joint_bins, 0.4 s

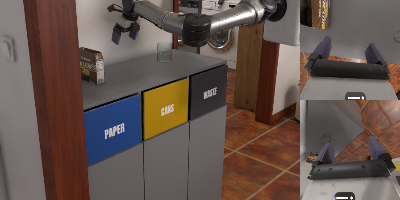R joints 114 7 -98 80 -63 84 -77, 515 65 1200, -2 11 -99, -53 -84 -8, 94. L joints -42 78 57 93 -99 81 6, 398 686 1087, 40 6 -92, 22 -97 3, 94. Torso joints 358. Base. Camera -1095 1583 1444, 77 -53 -35, -57 -82 -1

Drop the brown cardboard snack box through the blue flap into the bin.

128 128 128 128 128 128 128 255 128 144 115 112 136 111 116 255 128 128 128 128
